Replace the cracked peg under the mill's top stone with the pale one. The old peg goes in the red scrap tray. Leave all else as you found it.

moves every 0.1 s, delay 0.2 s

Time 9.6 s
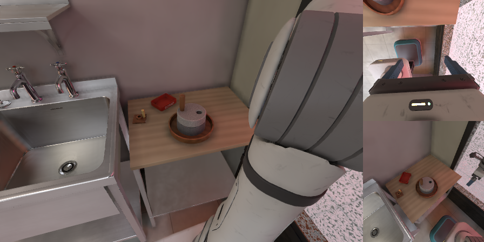C541 R577583359500600501595500531110e529517279

hold
B504500500
B515500500
B526500500
B532500500
B530500500
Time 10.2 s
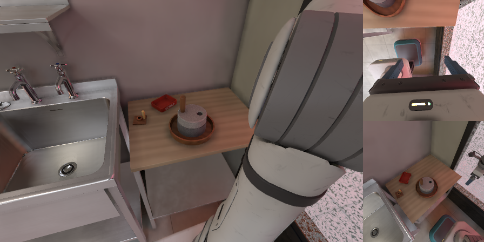C541 R576583359500600501595500531110e530517278

B521500500
hold
hold
hold
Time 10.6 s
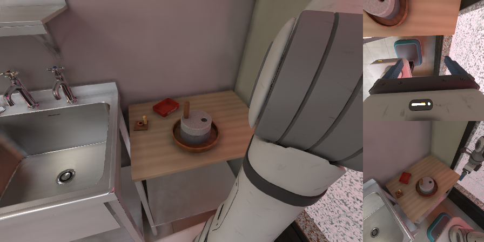C541 R577583359500600500595500531110e530517278

hold
hold
hold
R495501503500501500460
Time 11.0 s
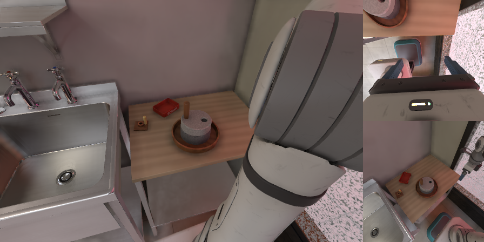C541 R577583359500600501595500531110e529517278

R488502507500502500460
R477504513500505500460
R468506518500507500460
R460508523500508500460
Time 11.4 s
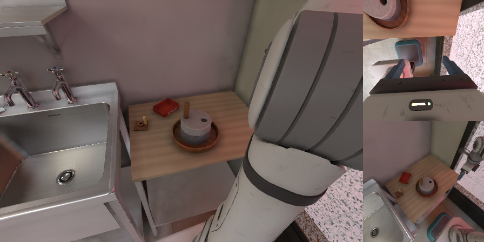C541 R573584361500600501596500529096e529517279

R457508525500509500500
R455508526500510500500
R455508526500510500500
R455508526500509501500
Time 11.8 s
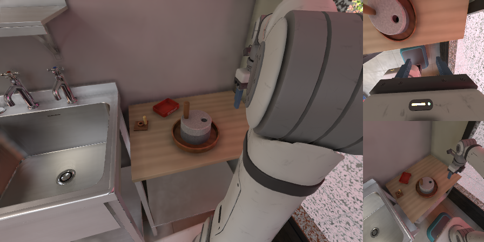C541 R556587371501600500599499516060e529517281

R455509526501509501500
R455509526501510500500
R455508526500510500500
R455508526500509501500
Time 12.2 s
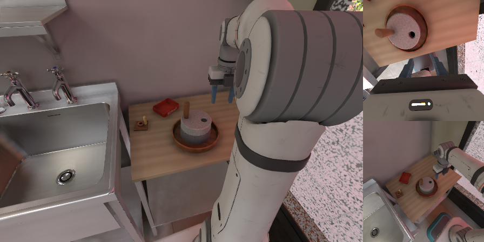C541 R537591382501600500600499503052e528518289

R455509526500509501500
R458508524501509501500
R463507521501508500500
R474505515500506500500
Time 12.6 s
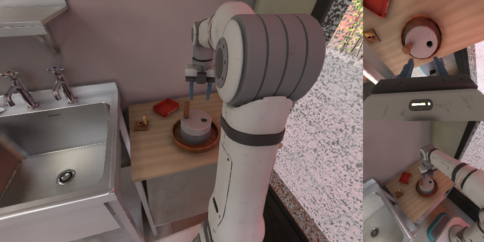C541 R518594393501600500599499489052e525520300

R484503509
R493501504500501501500
hold
hold
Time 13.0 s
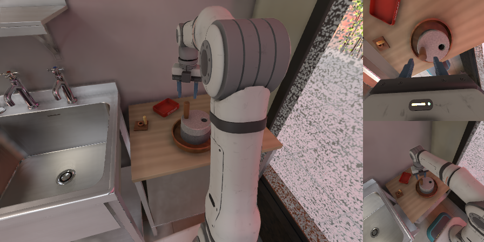C541 R508597398501600499598499481052e522523307

hold
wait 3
R500506500
R500515499500498500500
R500526499
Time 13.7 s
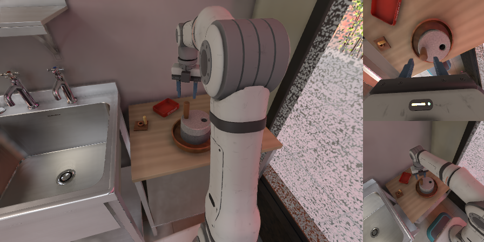C541 R507596398500600500598500481052e521523308

R500534499
R500538500
R500537500
R500529500
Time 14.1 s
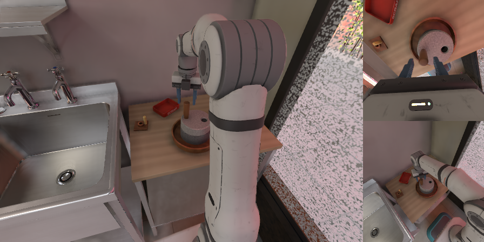C541 R507606398500600500599500483052e521524309

R500520500
R500510499
hold
hold
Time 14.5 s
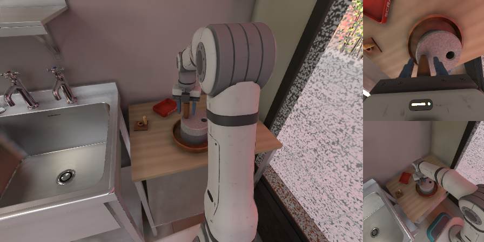C541 R507619398500600500599500483052e521525313

R500499500500500500460
R500500500500500500460
R500500500500500500460
R500500500500500500460
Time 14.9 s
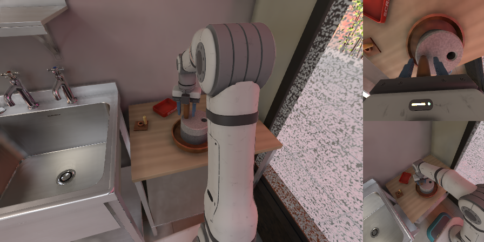C541 R507620398500600500599500483052e520525313

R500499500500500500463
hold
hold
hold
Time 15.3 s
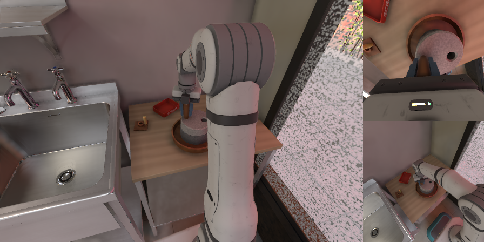C541 R507620398500600500599500483027e520525313

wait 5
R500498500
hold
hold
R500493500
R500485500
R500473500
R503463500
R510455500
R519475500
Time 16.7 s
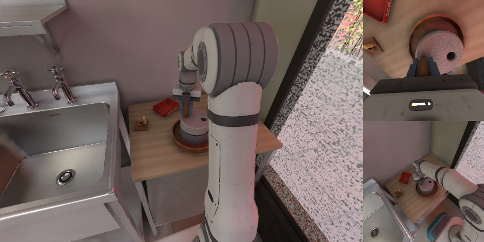C541 R507617398497600499598503483026e521525311

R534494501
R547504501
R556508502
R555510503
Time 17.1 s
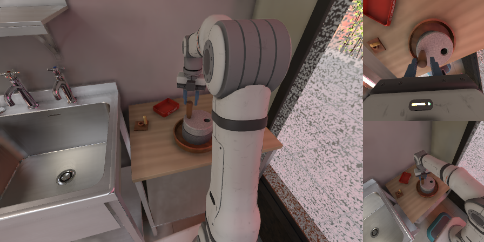C541 R514605399499600500599501483029e524523309

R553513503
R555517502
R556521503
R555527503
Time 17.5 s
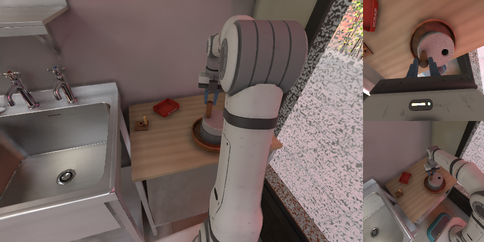C541 R536606400499600500599501483026e530524311

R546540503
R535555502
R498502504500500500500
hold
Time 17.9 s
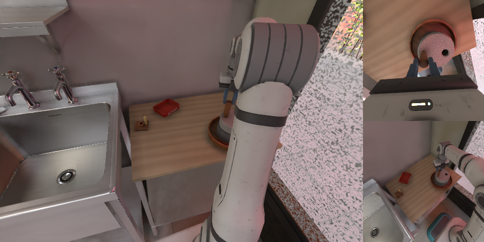C541 R555606402499600501599501483026e536525314

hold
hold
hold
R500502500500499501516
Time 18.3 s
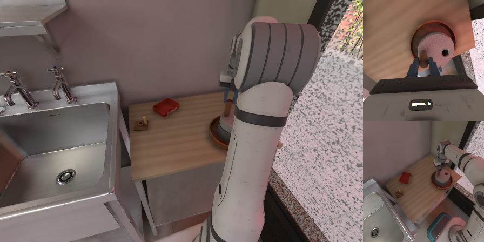C541 R554606402499600501598501483026e535525313

hold
hold
hold
R499501499500500500500
hold
